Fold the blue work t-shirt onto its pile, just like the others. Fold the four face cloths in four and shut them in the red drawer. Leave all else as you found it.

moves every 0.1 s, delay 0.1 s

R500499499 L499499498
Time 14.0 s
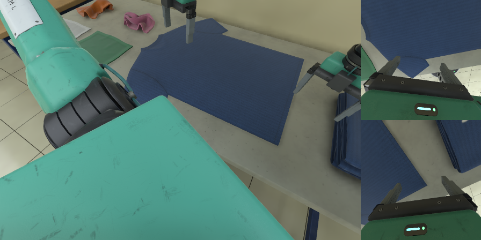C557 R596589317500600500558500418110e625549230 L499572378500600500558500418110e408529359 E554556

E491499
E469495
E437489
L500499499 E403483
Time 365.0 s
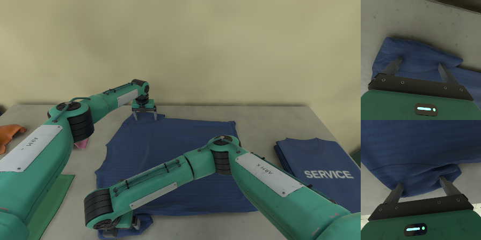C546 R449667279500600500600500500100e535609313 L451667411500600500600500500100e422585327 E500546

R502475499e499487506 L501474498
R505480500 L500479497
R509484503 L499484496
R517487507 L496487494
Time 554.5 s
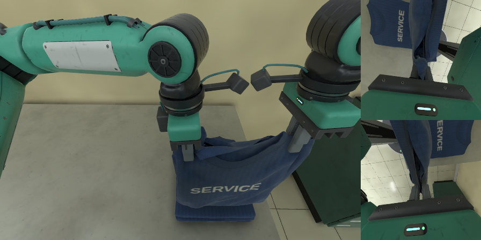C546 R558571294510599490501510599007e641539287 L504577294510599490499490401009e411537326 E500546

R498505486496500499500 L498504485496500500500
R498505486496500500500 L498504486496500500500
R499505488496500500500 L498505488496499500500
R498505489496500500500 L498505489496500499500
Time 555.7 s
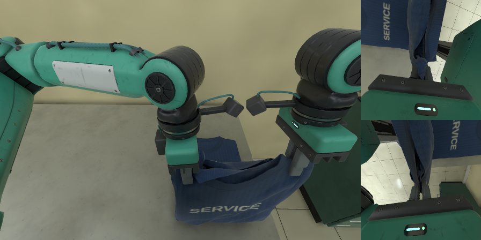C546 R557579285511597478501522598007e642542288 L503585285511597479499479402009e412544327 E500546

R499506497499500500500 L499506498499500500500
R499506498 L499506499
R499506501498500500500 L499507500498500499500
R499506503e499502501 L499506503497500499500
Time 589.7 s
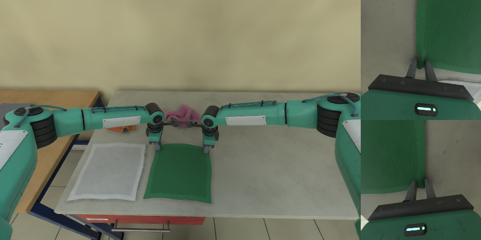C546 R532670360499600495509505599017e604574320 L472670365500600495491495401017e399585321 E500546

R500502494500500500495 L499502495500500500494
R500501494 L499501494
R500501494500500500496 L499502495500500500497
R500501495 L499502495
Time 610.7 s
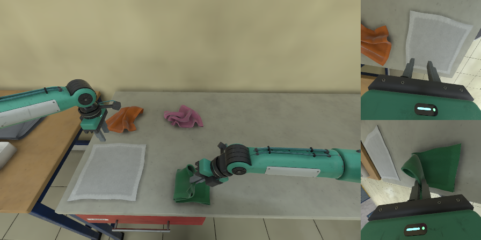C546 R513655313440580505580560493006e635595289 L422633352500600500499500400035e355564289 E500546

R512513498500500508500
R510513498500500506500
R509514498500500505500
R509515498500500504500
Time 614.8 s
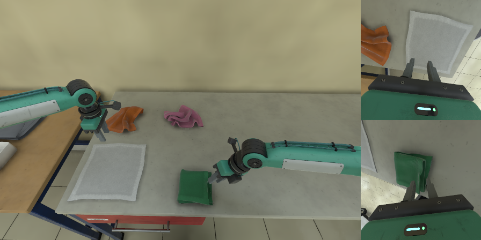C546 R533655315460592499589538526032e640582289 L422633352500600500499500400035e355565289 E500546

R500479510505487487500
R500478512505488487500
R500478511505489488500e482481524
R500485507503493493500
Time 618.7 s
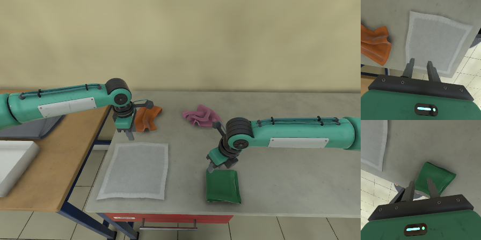C546 R533644321483598502586514549035e630574300 L452633353500600500499500400035e372567308 E500546

L518499500 B499518500
L518499499 B499518500
L518499500 B499518500
L518499500e515500511 B499518500
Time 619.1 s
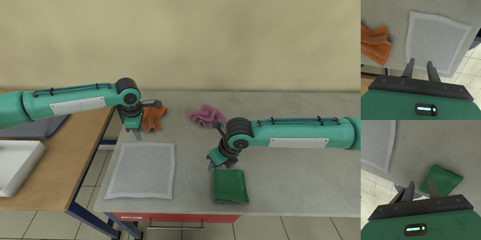C546 R533644321483598501586514549035e631574300 L459633354500600501499501400035e377567311 E500546

L518499500e514500510 B499518500
L517500500e515501510 B499518500
L517499499e514502509 B499518500
L517499499e514500509 B500517499
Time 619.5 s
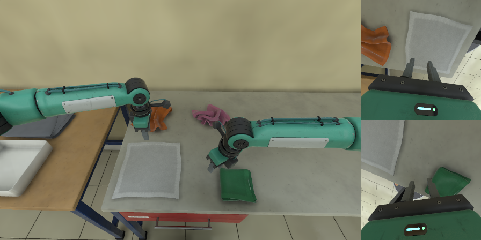C546 R533644321483598502586514549035e630574300 L467633354500600501499500400035e383567316 E500546

L516499500 B500517499
L517499500 B499516500
L516499500 B499516500
L515499499 B499516500
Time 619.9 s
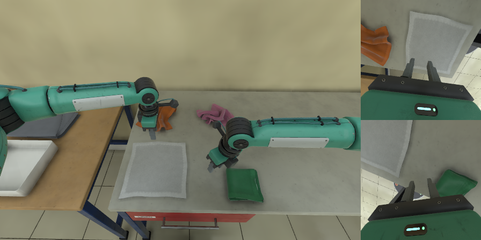C546 R533644321483598501586514549035e631574300 L474633354500600500499500400035e389567319 E500546

L515499499 B499515500
L514500500 B499514500
L514499500 B500514500
L514499500 B500514500
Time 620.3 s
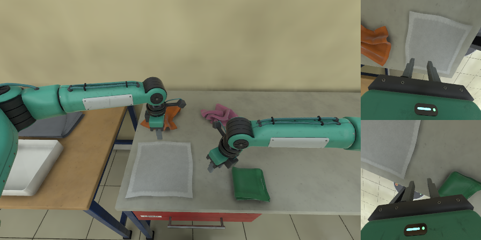C546 R533644321483598502586514549035e631574301 L480633355500600501499501400035e394568322 E500546

L512499499 B499513500
L511499499 B499512500
L511499499 B499511500
L510499499 B500510500
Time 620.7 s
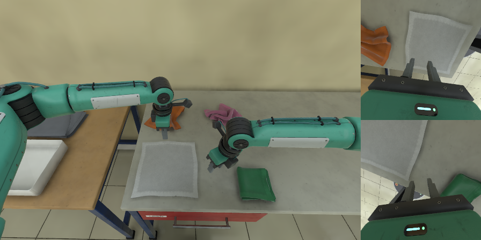C546 R533644321483598501586514549035e631574300 L485633354500600501499501400035e398568323 E500546

L509500500 B499509500
L508499500 B500509500
L507499499 B500508500
L507498499 B500507500
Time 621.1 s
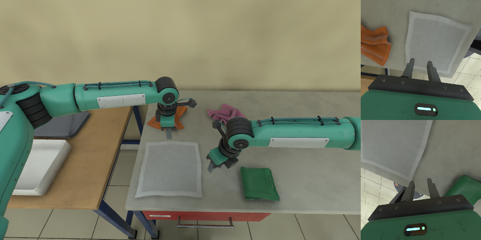C546 R533644321483598501586514549035e631574300 L489633355500600500499500400035e402569325 E500546

L506500500 B499506500
L505499499 B499505500
L503499498 B500504500
L503499499e502497501 B500503500
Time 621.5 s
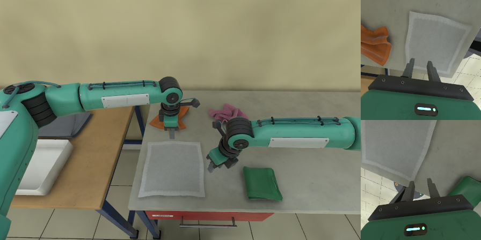C546 R533644321483598502586514549035e631574300 L492633355500600501499501400035e404569326 E500546

B500503500
hold
hold
hold
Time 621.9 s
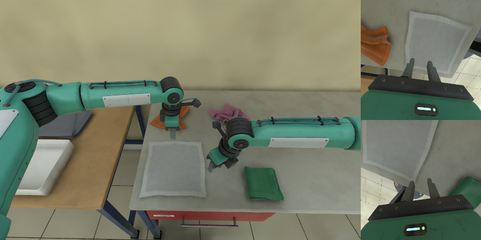C546 R533644321483598501586514549035e631574300 L492633355500600501499501400035e405568326 E500546

L501499499
hold
hold
hold
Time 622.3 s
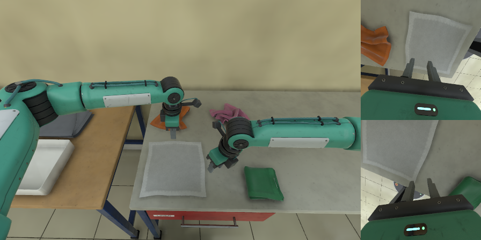C546 R533644321483598501586514549035e631574300 L493633355500600501499501400035e405568326 E500546

R496500513501493498500 L489505503
R494501526501486497500 L480511506499500500500
R492502533501483496500 L475515509
R492503532501483496500 L476515508
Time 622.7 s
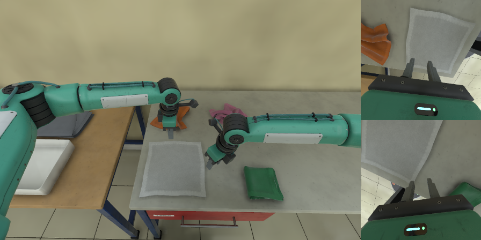C546 R531645328485599500579512560035e626573305 L487636357500600500499500400035e401570324 E500546

R492504530502483496500 L478514507500500500500
R493505528502483496500 L479514506499500500500
R494505526502484496500 L480514506
R494506526502484496500e480497514 L481514507499500500500
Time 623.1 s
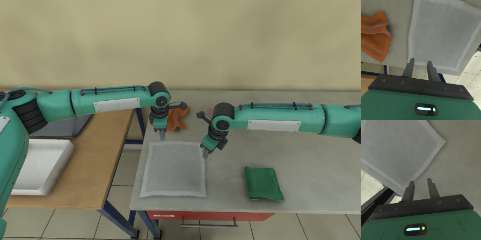C546 R529647341491600499563507577035e618573312 L479642360500600498499498400035e395573322 E500546

R494507524502483496500 L483514506
R494507523502483496500 L485514506499500500500
R495507521501483496500 L487514505
R496507520501484496500 L488513505
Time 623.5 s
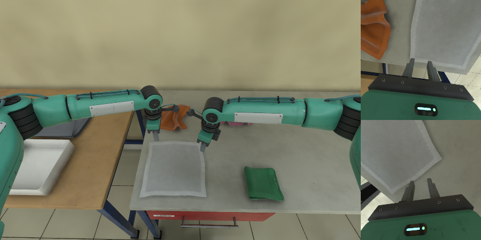C546 R526650351497600499543502590035e610572317 L472649363500600497499497400035e393576320 E500546

R496509518501486498500 L489513505500500500500e498504498
R495510517500488499500 L489514505e501504500
R496511516499489500500 L491514504499500500500
R496512516498489500500 L491514503
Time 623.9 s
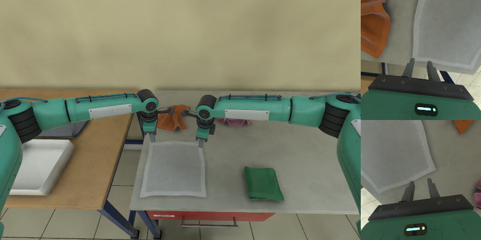C546 R524654359500600499524501597035e604574320 L467655366500600496499496400035e392578319 E500546

R497514515498489500500 L492513503
R497516513499490501500 L493514503
R497517511499490501500 L495514503500500500500
R497515510499490500500 L496513503
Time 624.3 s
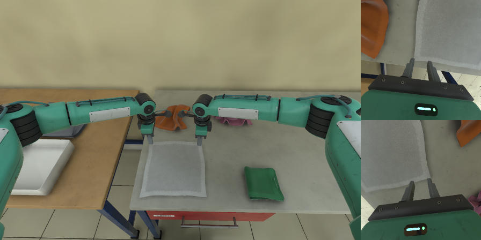C546 R523660366500600496508504600035e599579321 L464661367500600495499495400035e392581318 E500546

R498509506499493500500
L499502499
R501499499 L500499498500500500500
R501499498
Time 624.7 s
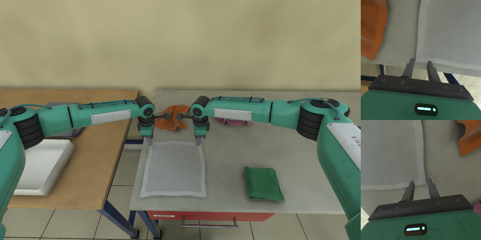C546 R522664368500600494500506600035e596580321 L463664368500600495499495400035e392582318 E500546

hold
hold
R501503499 L501503500
R501506498e496503501 L501506500
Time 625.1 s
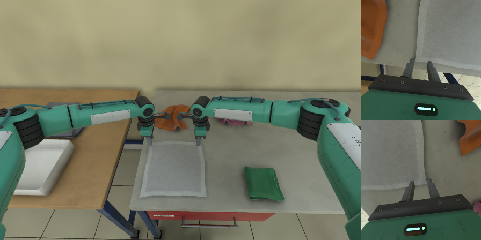C546 R523664368500600494500506600035e596580322 L463665368500600495499495400035e392583318 E500546

R502508498e496502501 L501508500
R502508499 L501508500
R501508498 L501508500
R501508498 L501508499
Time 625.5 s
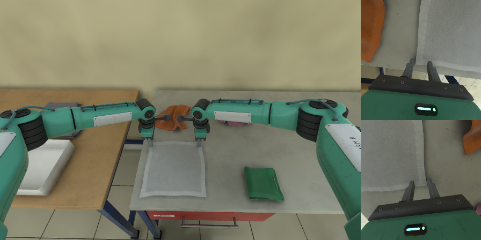C546 R523668368500600494500506600035e596582321 L464669369500600495499495400035e393585318 E500546

hold
L500501499
hold
hold
R500499499
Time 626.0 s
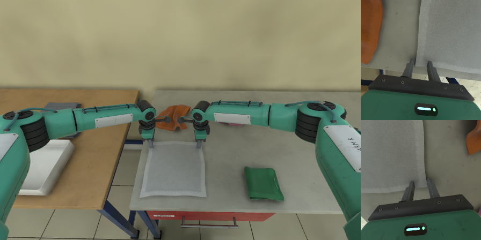C546 R523670367500600494500506600035e596582321 L464670369500600495499495400035e394585318 E500546

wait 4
R500500499 L500500498
R500503499 L500503498
R500504498 L500504499
R500503498 L500504499
R501501499500500500497 L500502499500500500497
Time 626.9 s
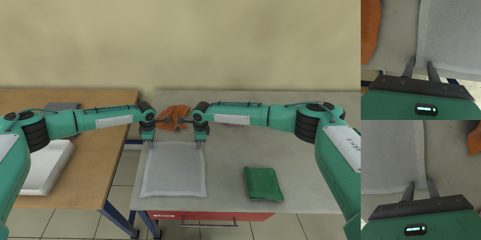C546 R523671368500600495500505600035e595583321 L464672369500600495499495400035e394586318 E500546

L500502499500500500509
L500502499
R500502499
hold
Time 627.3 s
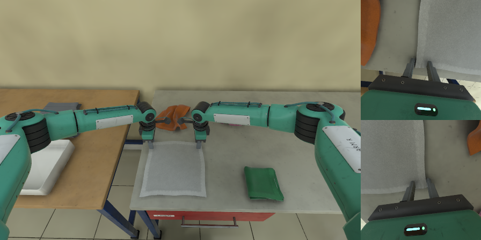C546 R523671368500600495500505600032e595583322 L464672369500600495499495400034e394587318 E500546

hold
R500501499500500500503
hold
R500501498500500500494 L500501499500500500495
L500501498
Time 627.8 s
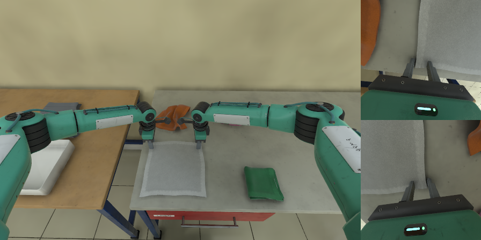C546 R523671368500600495500505600031e595583321 L464672369500600495499495400034e394587318 E500546

R501501497500500500494 L500501497500500500490
R501501496 L500502496
R501501496500500500494 L500502496500500500494
R500501495 L500501495
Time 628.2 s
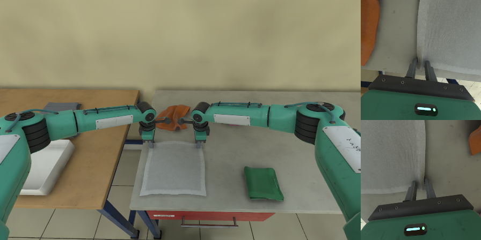C546 R523671367500600495500505600016e596583321 L464672368500600494499494400017e394587318 E500546

R500501495500500500495 L500501495500500500495
R500501494 L499501494
R501502495500500500496 L499502494501500500496
R501501495 L500502494
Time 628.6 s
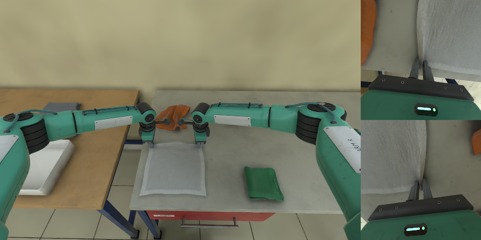C546 R523671365500600495500505600006e596583321 L464672367500600495499495400006e392587317 E500546

R501501495 L500501495
hold
R501502497 L499502497
hold
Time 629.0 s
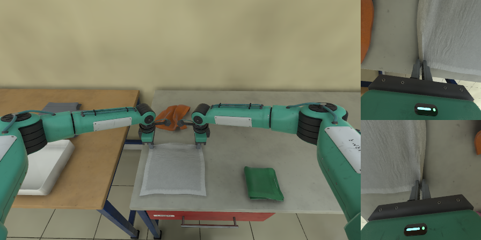C546 R523671364500600495500505600006e597583321 L464672366501600495499495400006e392587317 E500546

hold
hold
R501501499
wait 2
R501497498501500500500 L499497497500500501500
R501492496502501500500 L499492496501500501500
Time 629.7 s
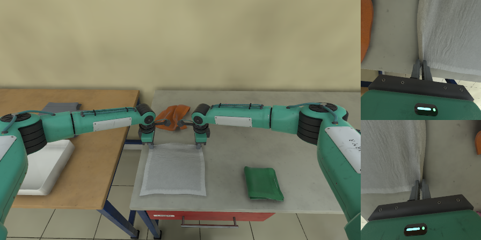C546 R523671364500600495500505600006e597583321 L464672365501600495499495400006e392586317 E500546

R500488495503501500500 L500489495502500501500
R500486494503500500500 L500487494503500500495
R500486493503500500495 L500486493
R501487492503500500500 L500486493502500500500
